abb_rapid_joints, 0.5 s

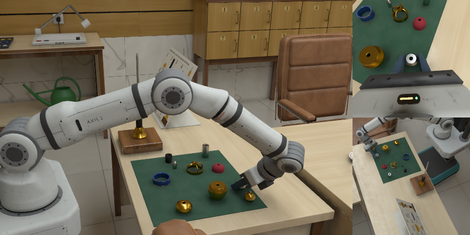R joints 23 65 61 34 86 40, 661 -123 18, -19 68 -71, 97 26 -1, 37. Torso joints 381. Camera 20 -939 651, 42 83 -37, 89 -45 1
MoveAbsJ [23.2,64.9,61.3,33.6,86.4,39.8], vmax, fine, tool0;
g_MoveTo 37.0;
Set_torso [381.0];

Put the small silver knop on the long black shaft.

MoveAbsJ [20.9,54.5,70.5,34.8,86.4,42.0], vmax, fine, tool0;
g_MoveTo 27.9;
